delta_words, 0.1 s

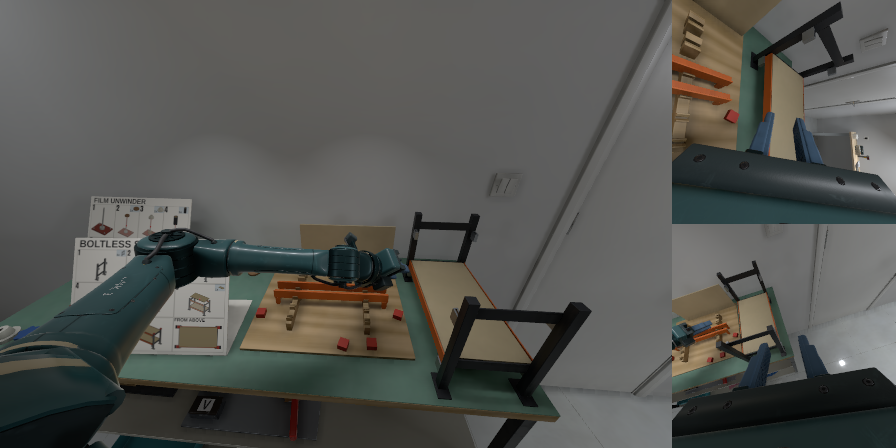R 448 122 127, 16 65 74, 98 -2 -19, 40. L 158 367 454, 69 50 52, 68 -69 -23, 28. Base. Head 23 27. Camera 571, 0 45 89, 100 0 0

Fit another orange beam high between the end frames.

R right 0 L left 29 up 21 near 26 tipaway 4 cw 8 tipleft 3 B500500500
